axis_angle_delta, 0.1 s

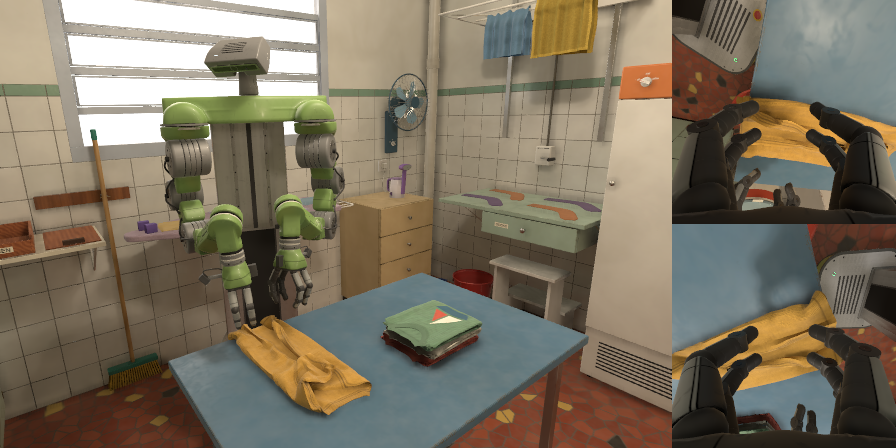R 393 -93 91, 6 10 -99, -100 3 -6, 55, tips 18 -36 146, 18 36 146, -18 36 146, -18 -36 146. L 330 40 88, 12 -7 -99, 81 59 6, 56, tips 18 36 146, 18 -36 146, -18 -35 146, -18 36 146. Base. Camera 1404 -149 599, -92 28 -26, 30 95 -2

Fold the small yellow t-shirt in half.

right position: -2.3 -0.3 -0.8; rotation: 0.06 -0.09 0.99 9.6; gripper: 5.6; thumb: 0.0 0.0 0.0; index: 0.0 0.0 0.0; middle: 0.0 0.0 0.0; ring: 0.0 0.0 0.0
left position: -1.0 -2.0 -0.7; rotation: -0.04 -0.20 -0.98 7.7; gripper: 5.6; thumb: 0.0 0.0 0.0; index: 0.0 0.0 0.0; middle: 0.0 0.0 0.0; ring: 0.0 0.0 0.0
base: 0.0 0.0 0.0
